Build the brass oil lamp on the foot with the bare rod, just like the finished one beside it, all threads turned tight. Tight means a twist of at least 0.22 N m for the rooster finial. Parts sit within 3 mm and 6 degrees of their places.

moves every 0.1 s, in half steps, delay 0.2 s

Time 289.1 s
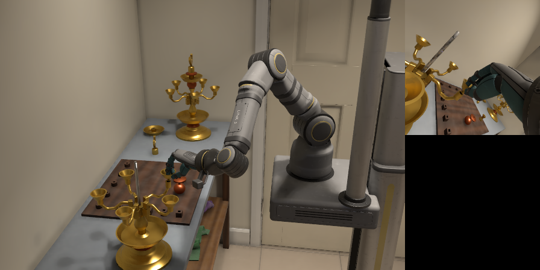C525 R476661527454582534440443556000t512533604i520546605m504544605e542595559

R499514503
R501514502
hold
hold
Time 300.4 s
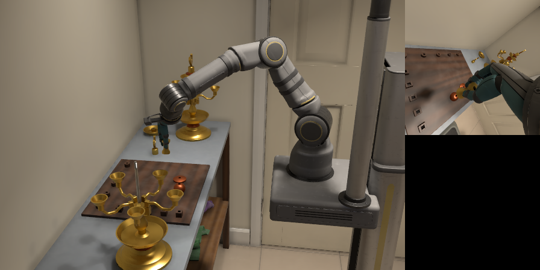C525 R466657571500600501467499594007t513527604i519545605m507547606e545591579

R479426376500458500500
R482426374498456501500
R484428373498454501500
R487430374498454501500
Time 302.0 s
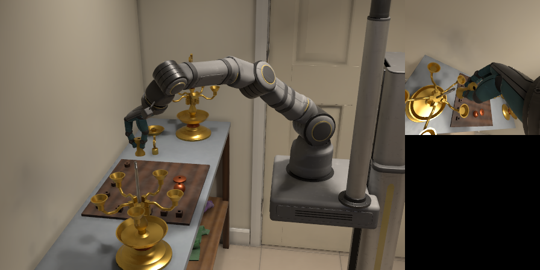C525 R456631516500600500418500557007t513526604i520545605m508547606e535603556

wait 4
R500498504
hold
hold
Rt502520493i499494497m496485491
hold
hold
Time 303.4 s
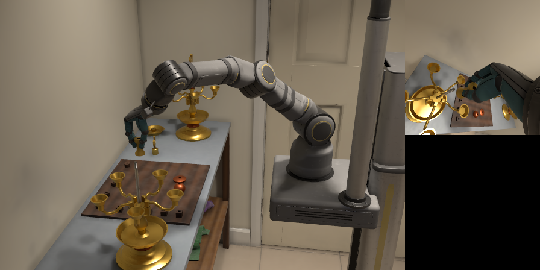C525 R456631516500600500418500557006t515527604i520545605m505547605e535603556

R493504494507500501500
R492506493507500501500t497516494m499486492
R490506493507500501500
R490504492507500501500i498497498m496485491
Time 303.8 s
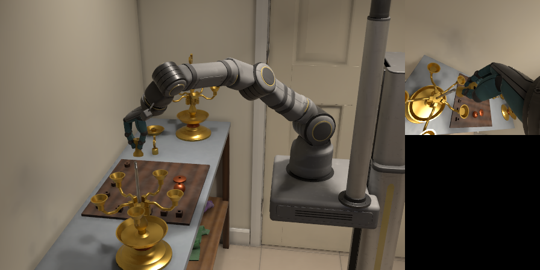C525 R455632515500600502418499557006t517528604i521545605m508548605e534605554

R491504491507500501500
R492504493507500501500
R495506494507500501500t497516494i499497499m502488494
hold
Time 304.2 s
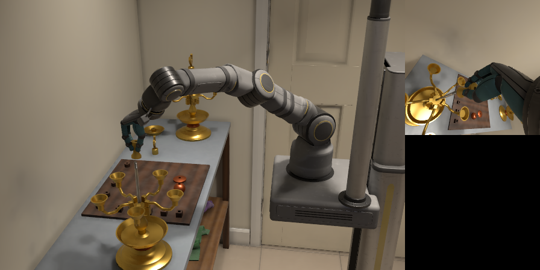C525 R454633514499600506418496557003t515530604i520544604m501547605e533609549

R498506501
R499506503t496514494i499495498m502486492
R501508502
R501510502
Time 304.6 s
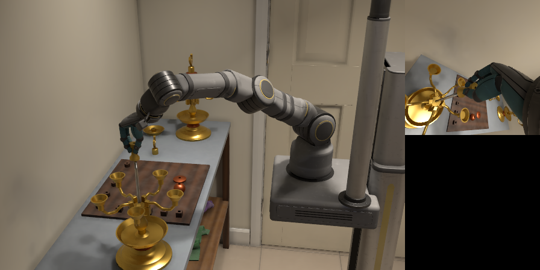C525 R453634513499600509418494557003t515530604i520545604m502548606e533611547

R501510502t496516494i500498500
R501512502
R499512503
R499514503
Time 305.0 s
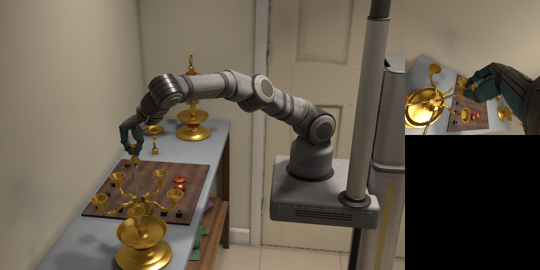C525 R453636513499600509418494557005t513528604i520543604m506548606e533610548

R499514503i499500500m498484491
R502514504
R500514504
R500514504
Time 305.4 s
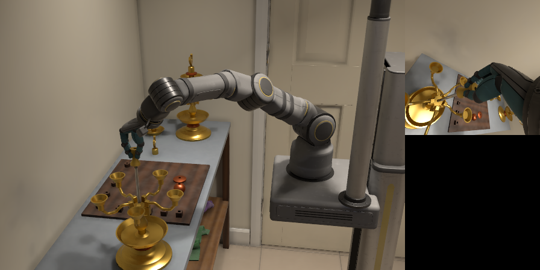C525 R453638513499600509418494557005t512528604i520543604m506548606e533610549

R499498503
hold
hold
hold
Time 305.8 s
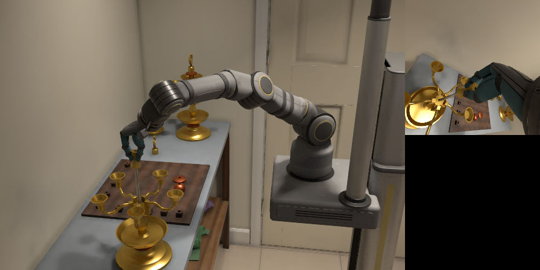C525 R453639513498600509418494557005t512528604i520543605m506548606e533609550

Rt499518493i500499499m498483490
hold
hold
R498498505i500499500m500485491
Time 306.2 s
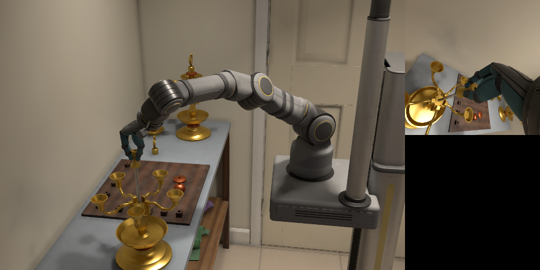C525 R453639513499600509418494557005t512528604i520544604m504548606e533610549

hold
R497498503
R498498501
R500498500m496484490
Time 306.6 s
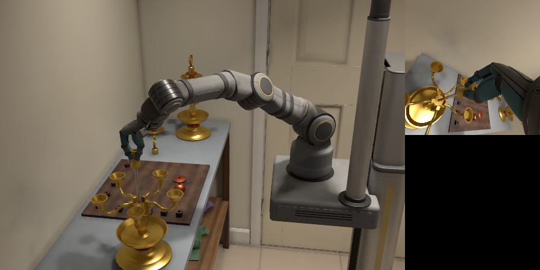C525 R453638513499600509418494557006t513527604i520544605m508548605e533610549

R503500501
R505500502
hold
R502498505
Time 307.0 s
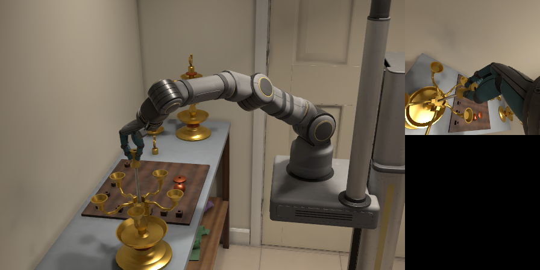C525 R453639513499600509418494557006t512527604i520544605m505547605e533610549

R501498506
R499498507
hold
R498498505
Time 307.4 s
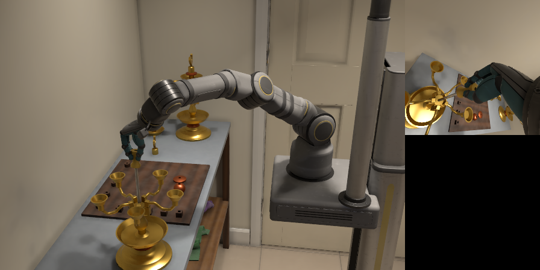C525 R453639513498600509418494557006t513527604i520544605m505547605e533609550

R499500503
hold
hold
hold
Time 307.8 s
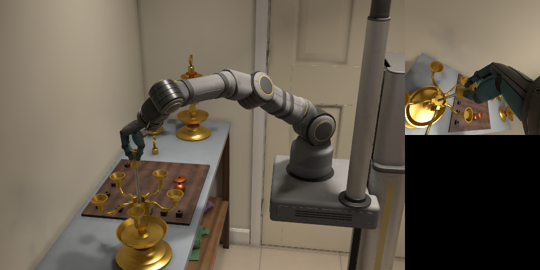C525 R453639513499600509418494557006t513527604i520544605m505547605e533609550

R500502504
R500508504
R500512504
R499516503
R499498503
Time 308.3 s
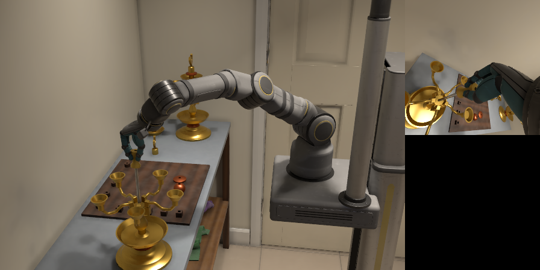C525 R453639513498600509418494557006t513527604i520544605m505547605e533609550

R500492504
hold
hold
hold
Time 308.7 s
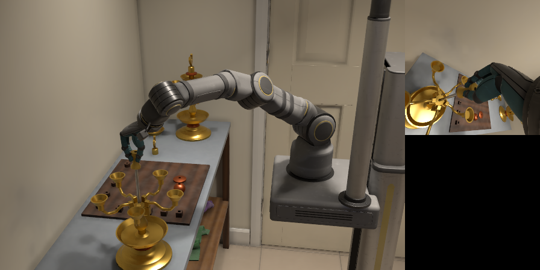C525 R453640513499600509418494557006t513527604i520544605m505547605e533609550

hold
R497496503
R495498504
R496498502
hold
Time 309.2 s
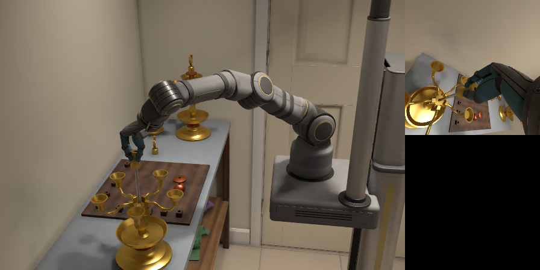C525 R453639513499600509418494557006t513527604i520544605m505547605e533610549

R500498500
R503498501
R505498502
R506500504
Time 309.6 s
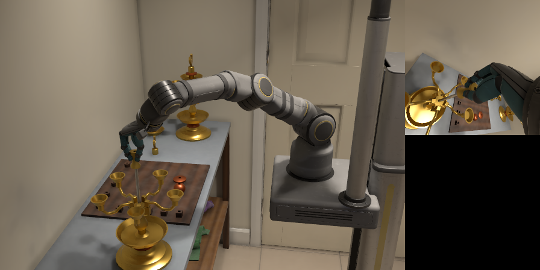C525 R453639513499600509418494557006t513527604i520544605m505547605e533610549

hold
R503498507
R501498508
R500498509
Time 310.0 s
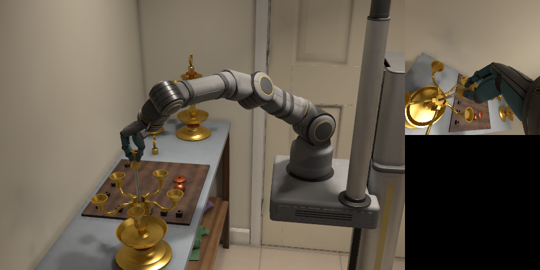C525 R453639513498600509418494557006t513527604i520544605m505547605e533609550

R497498508
hold
R498500505
R499500503
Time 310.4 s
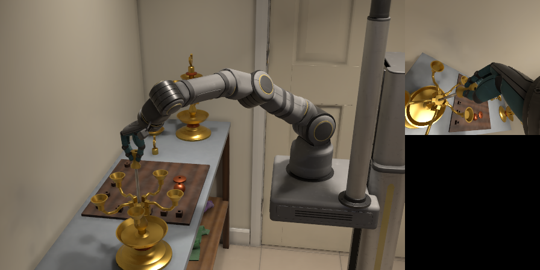C525 R453639513498600508418494557006t513527604i520544605m505547605e533609550

hold
hold
hold
hold
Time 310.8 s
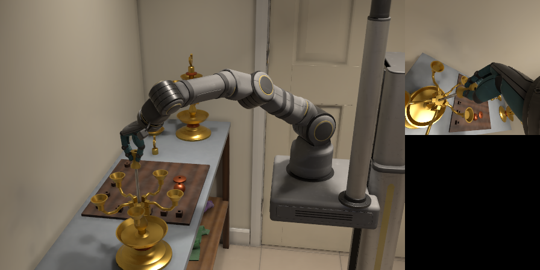C525 R453639513499600508418494557006t513527604i520544605m505547605e533609550

R500502504
R500506504
R500510504
R500512504
Rt497518493
R499498503
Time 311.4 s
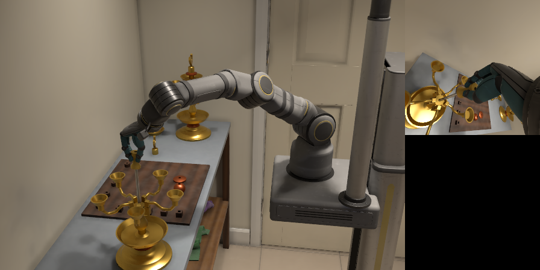C525 R453640513498600509418494557006t513527604i520544605m505547605e533609550

hold
hold
hold
hold
